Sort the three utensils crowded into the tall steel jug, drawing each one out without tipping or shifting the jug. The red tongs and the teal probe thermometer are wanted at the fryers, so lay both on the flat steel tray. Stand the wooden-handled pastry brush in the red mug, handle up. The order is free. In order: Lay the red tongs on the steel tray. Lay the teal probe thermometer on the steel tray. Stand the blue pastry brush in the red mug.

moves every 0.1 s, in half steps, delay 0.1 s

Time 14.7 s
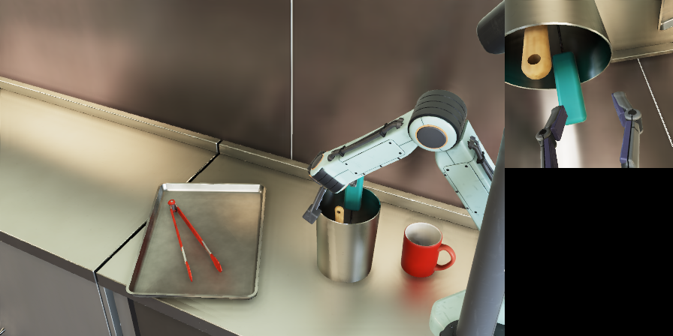C535 R541686499522567571405499531052e561608427

R515498502
hold
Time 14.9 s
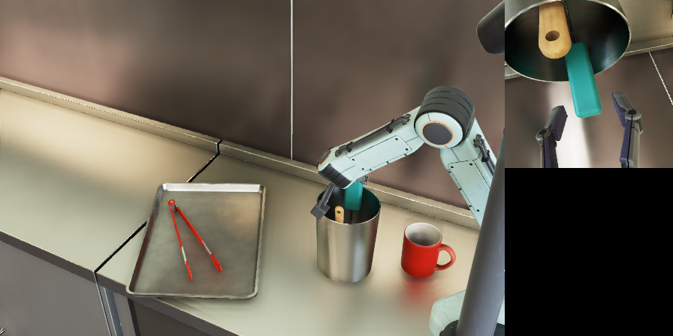C535 R544685499525567570406499535052e563607427

hold
R506508510
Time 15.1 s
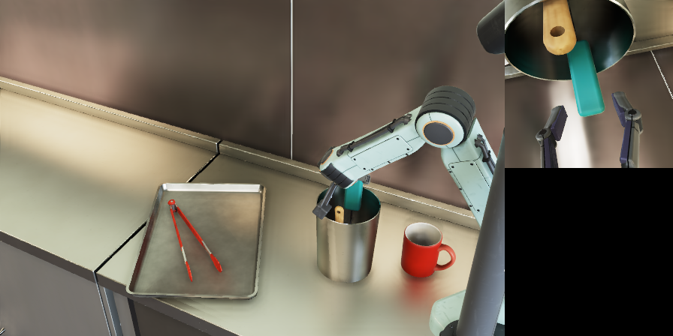C535 R545685499526567570407499536052e563607427

R512516519500498500500
R520526530500496500500
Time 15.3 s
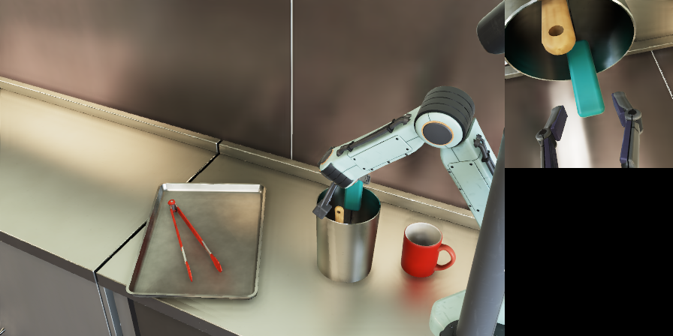C535 R546686500526566570407499536052e563607427

R518530533
R516532532
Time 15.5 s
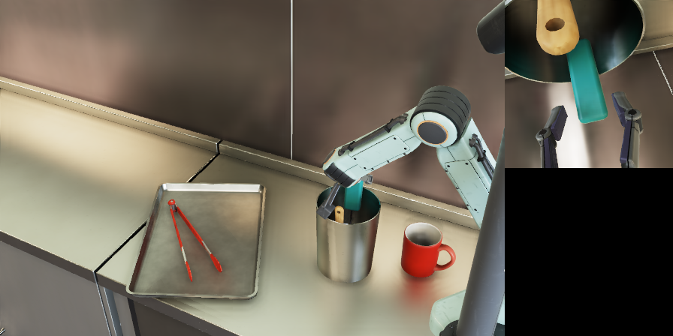C535 R548688503525566570406499534052e562608428

R512526528
R508516518
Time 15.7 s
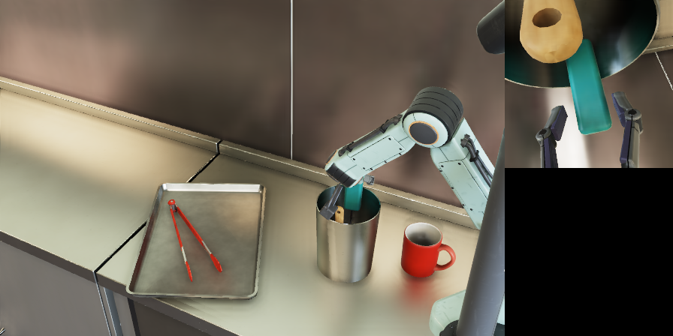C535 R549691506525566571406499534052e560609430

hold
hold
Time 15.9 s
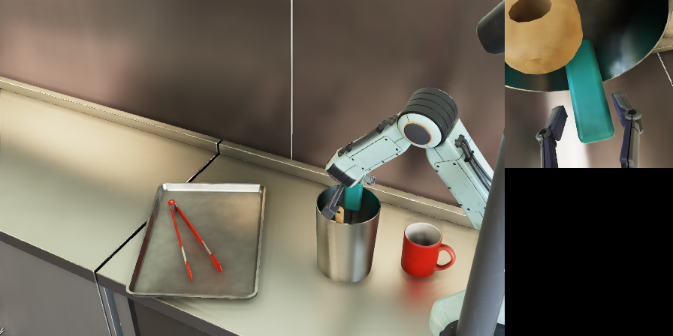C535 R550692507525567571406499534052e559611432

R500500500500500500460
R500500500500500500460
R500500500500500500460
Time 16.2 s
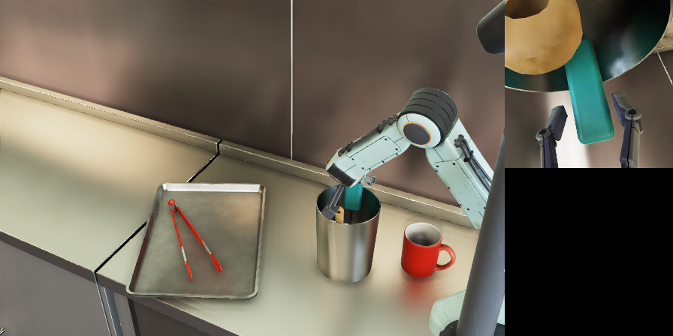C535 R550692508525567571406499534052e559611432

hold
R500500500500500500460
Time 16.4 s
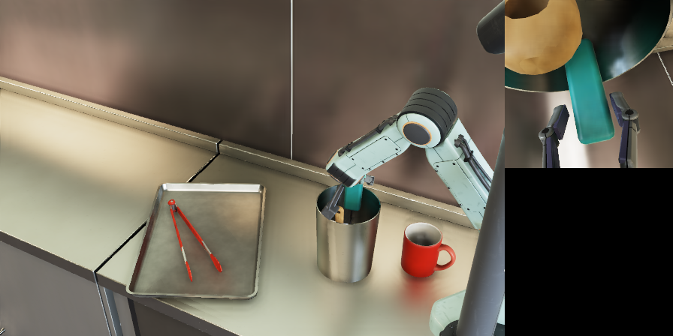C535 R550692508524567571406499534041e559611432

hold
hold
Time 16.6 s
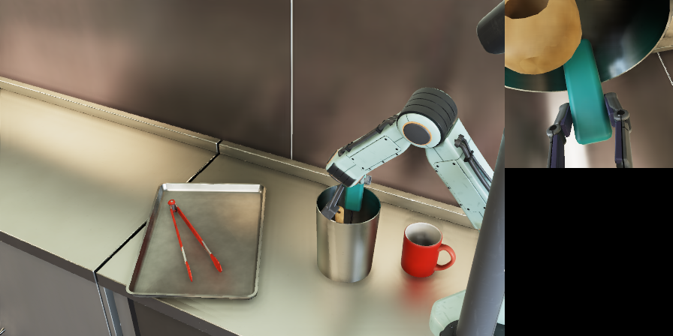C535 R550692508524566571406499534036e559611432

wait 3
R501484498500502504500
R503464495499504506500
R506434494498510511500
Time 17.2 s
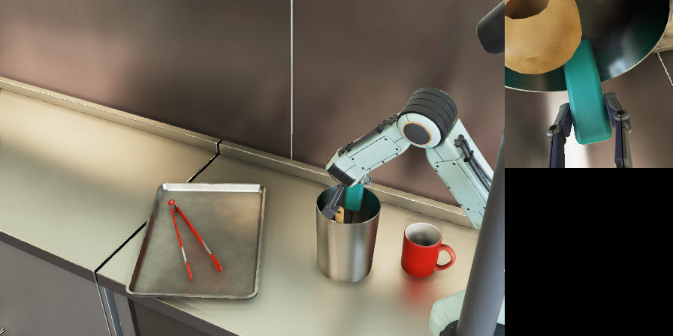C535 R550692507524567570406498534035e559610432

R508410491496514514500
R510390490496518519500
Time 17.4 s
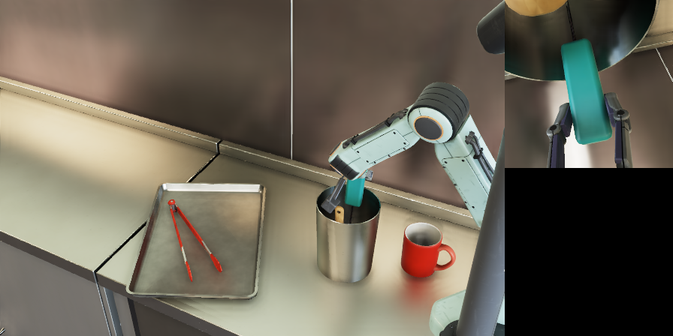C535 R550687507524568570407496536035e563607431

R511380488495520520500
R511376488497520521500
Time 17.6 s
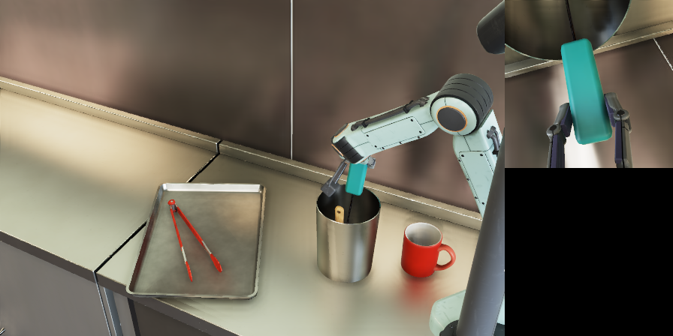C535 R551677506524570567409491541035e571604430

R511376488497520521500
R510380490495520520500
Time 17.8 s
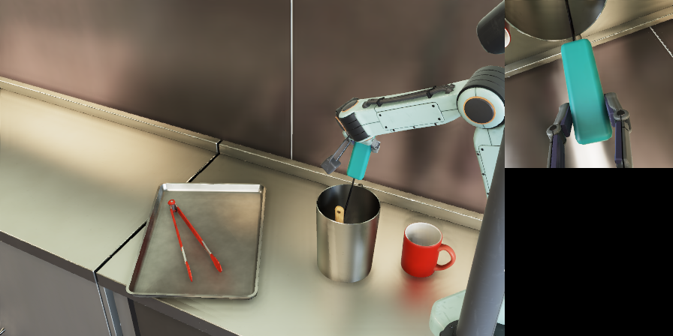C535 R552666505523573565413486547035e579601428

R510388490496518519500
R507410492496516514500
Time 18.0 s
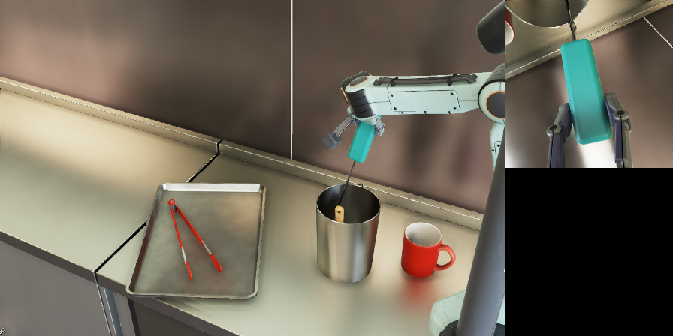C535 R553655504522575563417481552035e584599428

R506436494498510511500
R504464498499506506500
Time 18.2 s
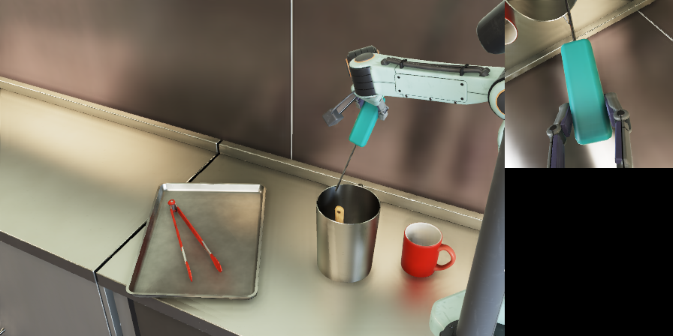C535 R554646503521577560421477557035e586599427

hold
hold
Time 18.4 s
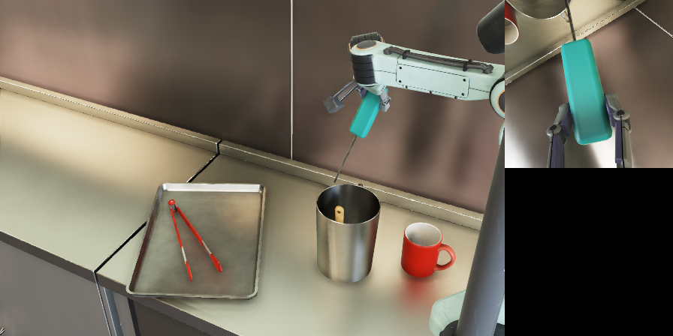C535 R554642502520578559423476559035e587599427

hold
R491510504500504504500
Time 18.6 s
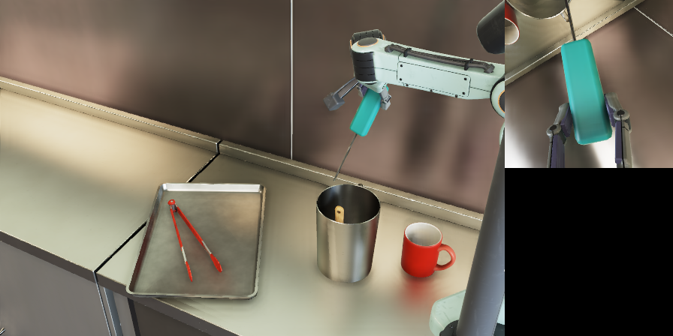C535 R554641502521578559423475559035e587599427

R481522505498510511500
R467540509496518519500
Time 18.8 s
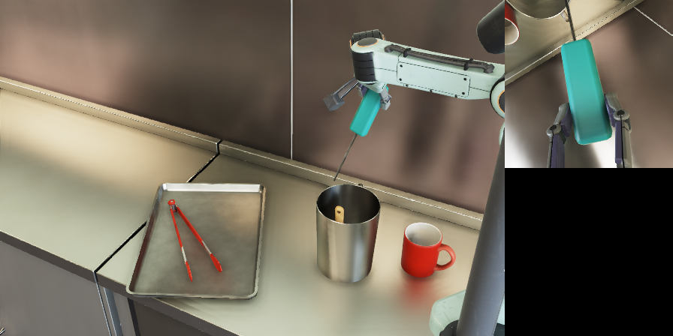C535 R554642503520578559423475559035e587599427

R456554512495522525500
R445564515494526531500
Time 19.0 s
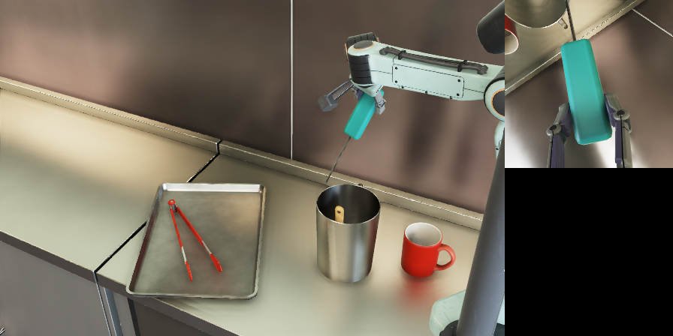C535 R552645503519579558428472563035e584599428

R441570514493528533500
R440570516492530534500
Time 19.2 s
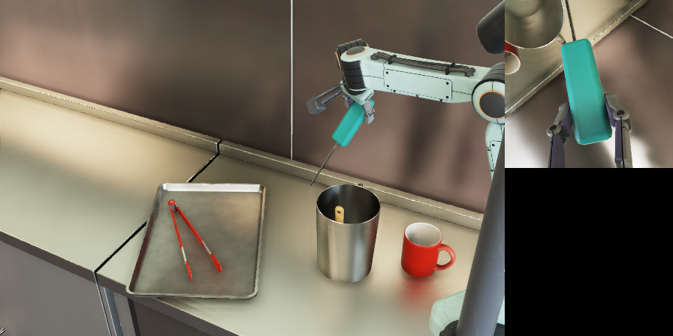C535 R547650505517582555436467569035e581600429

R440570516492530534500
R438570515493530535500
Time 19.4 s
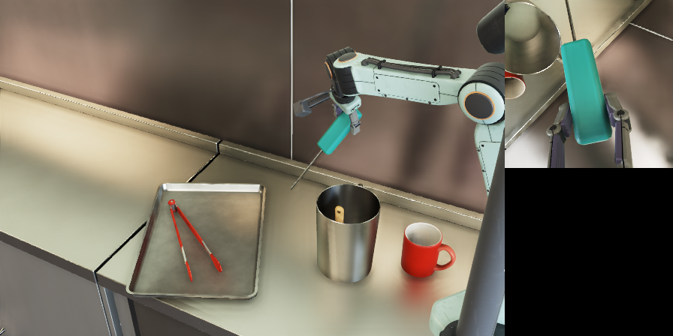C535 R543655506514584552443464574035e577601431

R438570515493530535500
R438572515493532535500
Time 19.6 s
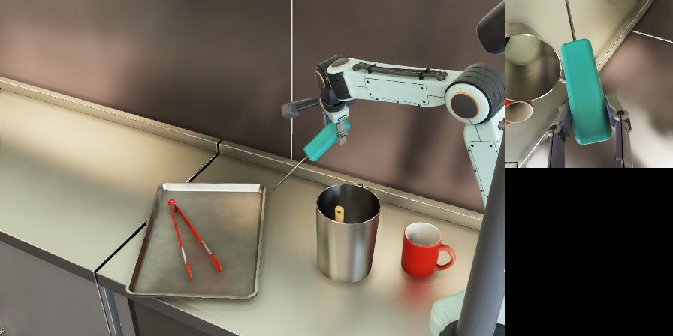C535 R537662507510587549455460580035e574603434

R440570516493532535500
R439570518493530535500
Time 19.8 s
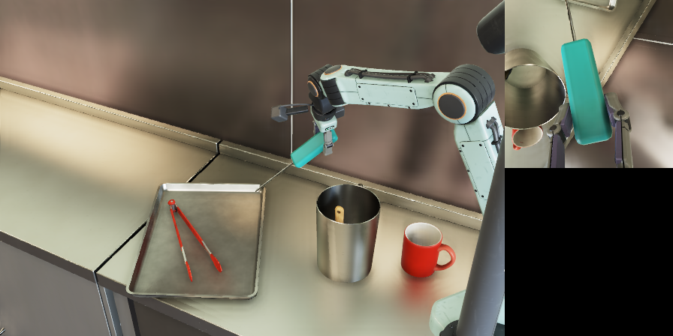C535 R532668509505589546467458585035e571605438

R439570518493530535500e466530536
R437570517493530535500
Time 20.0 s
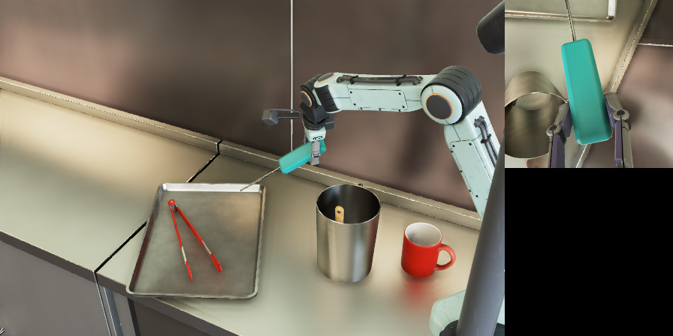C535 R525676510499590544484457589035e568607441

R438570515494530534500
R440568516494530534500
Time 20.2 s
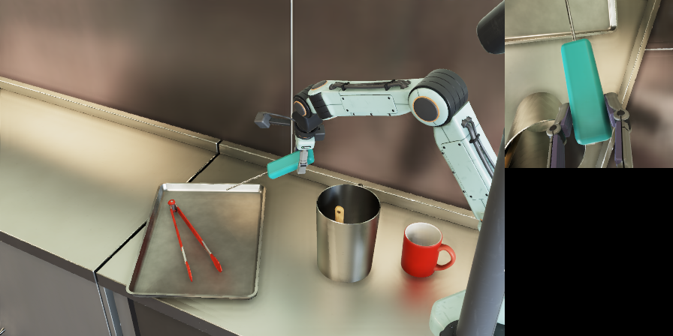C535 R520683512493591542497458591035e564610444

R440570516494530534500
R440570516493530535500
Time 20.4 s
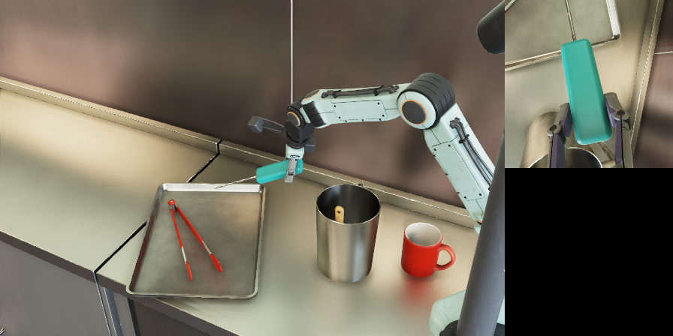C535 R515688513489590541507459591035e561613448

R440570516493530535500
R440568516492530534500
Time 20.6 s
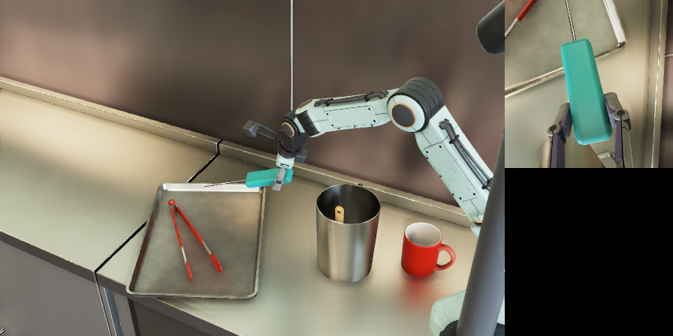C535 R509696515482590541523464590035e559617452

R440568516492530534500
R439570518494530534500
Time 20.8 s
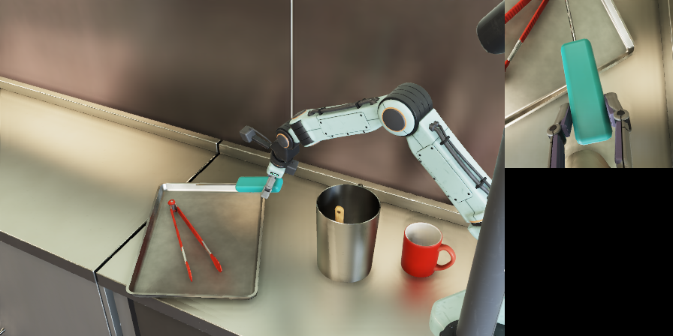C535 R503702516476588540535469588035e556622456

R440570516494532534500e478562543
R440570516494530534500e484568548
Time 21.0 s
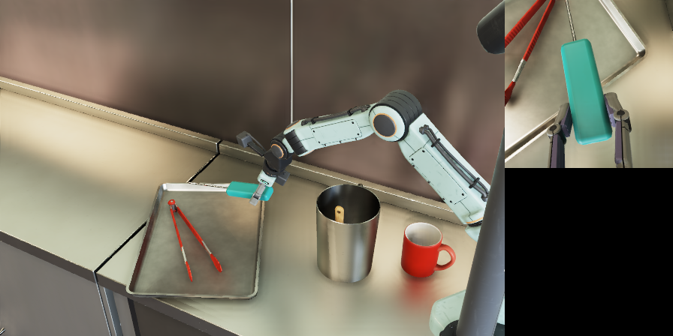C535 R498708518471587541546476585035e554627459

R440570516493530535500e489574551
R444572516494528534500e490582550
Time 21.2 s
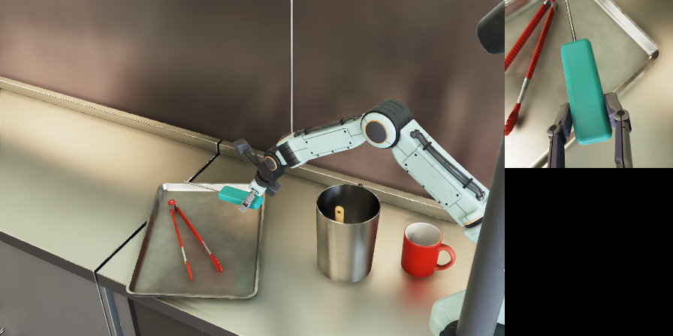C535 R492715519466584542557482581035e552633464

R448574514495526529500e488588544
R462572510497520521500e492584534
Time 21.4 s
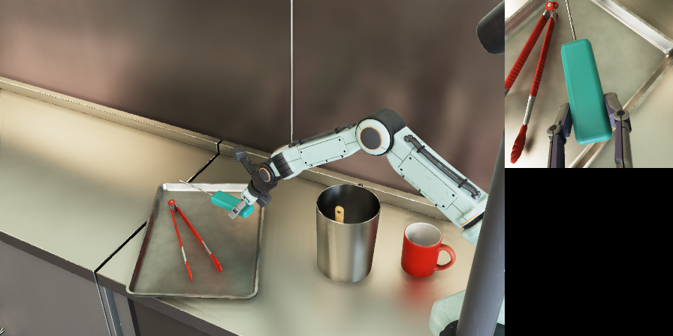C535 R487721521461581544565491575035e551640468

R474568508498514515500e494574527
R488558505e498560520
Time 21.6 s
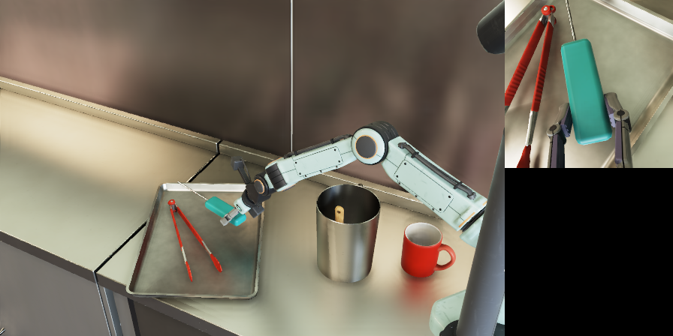C535 R483728522458579545571497570035e550648472

R495546501e502546517
R500528500
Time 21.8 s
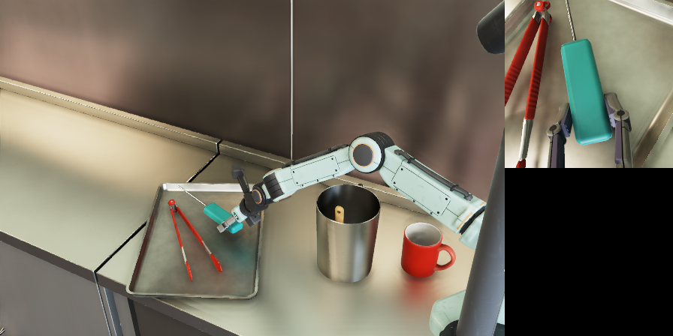C535 R481734523457578546573500568035e550654474

hold
R500502500
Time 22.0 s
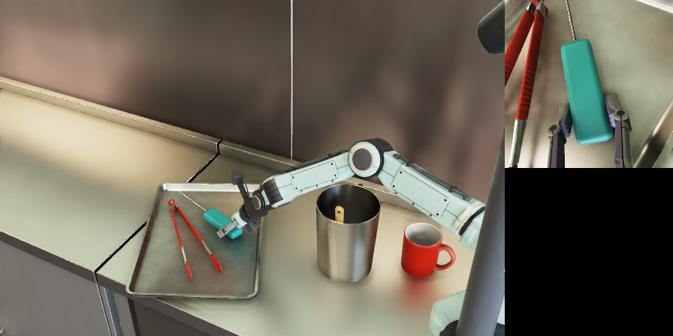C535 R481737523457577546573500568035e550657475

hold
hold
R500500500500500500511
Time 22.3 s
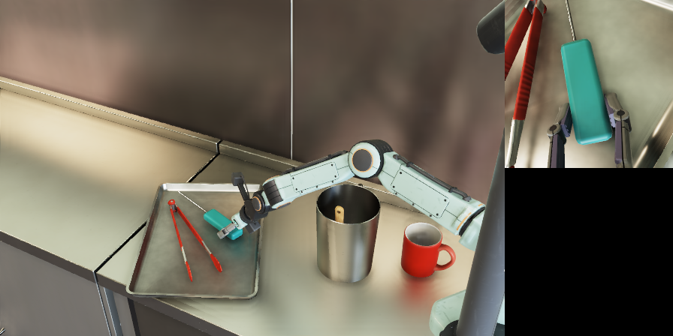C535 R481738523457577546573500568035e550657475

hold
hold
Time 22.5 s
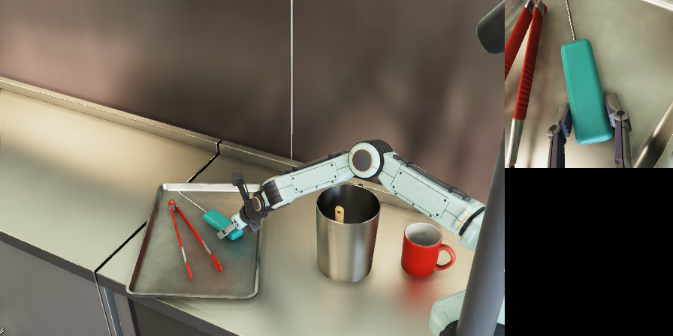C535 R481738523457577546573500568035e550657475

hold
hold
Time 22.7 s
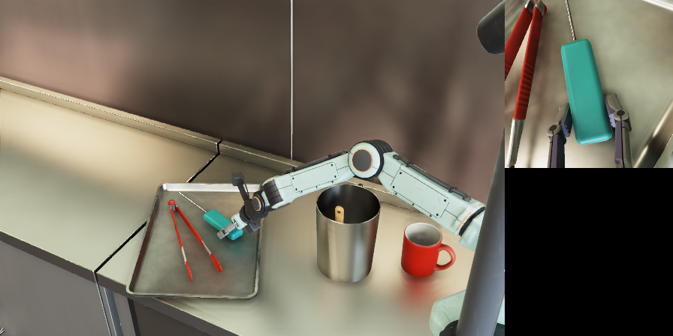C535 R481738523457577546573500568035e550657475

hold
hold
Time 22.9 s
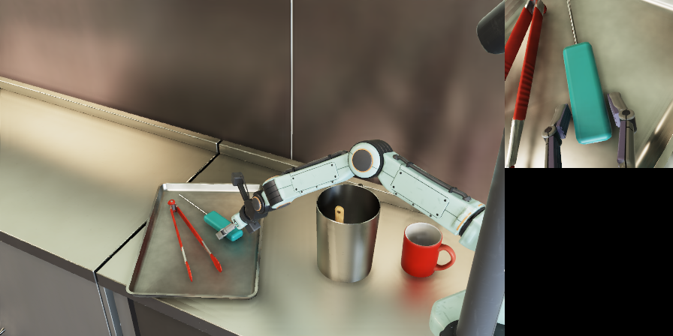C535 R481738523457577546573500568047e550657475

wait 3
R501484498
R504464498e516478509
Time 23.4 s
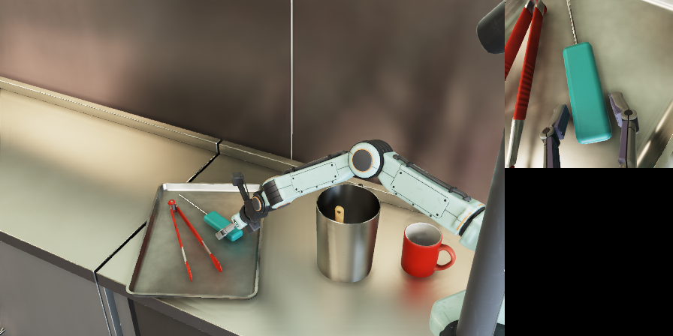C535 R481738523457577546573500568047e550657475

R508436493498500499500e529458514
R517420487498498496500e537442512
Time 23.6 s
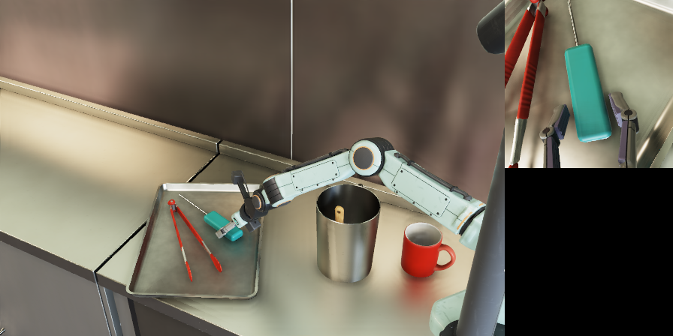C535 R481735522457577546573500568047e551655475

R533408475494496490500
R551408463491494483481
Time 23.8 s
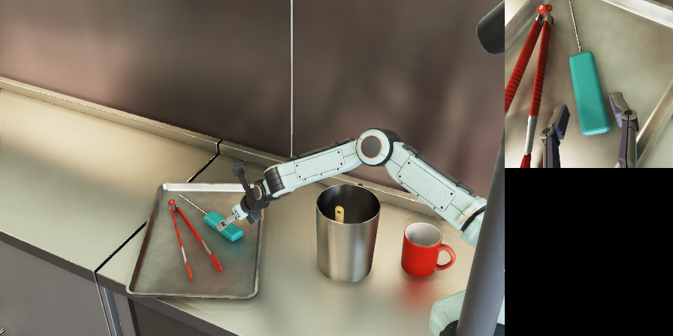C535 R483728521457578546573500568047e554651477

R565410455489494480500
R574412452488494477500
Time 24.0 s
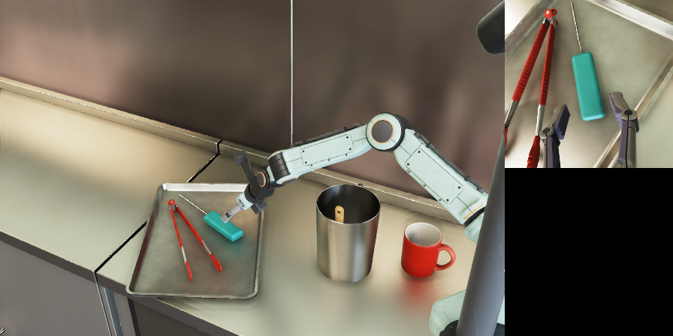C535 R487720518460581543572498570047e558642476

R576414449486492476500
R577418447487492474500
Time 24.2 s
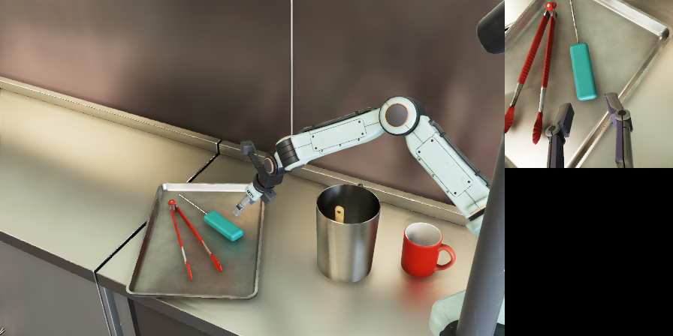C535 R493712514465585540570496571030e563633474

R579422446485492473500
R583426444485492473500
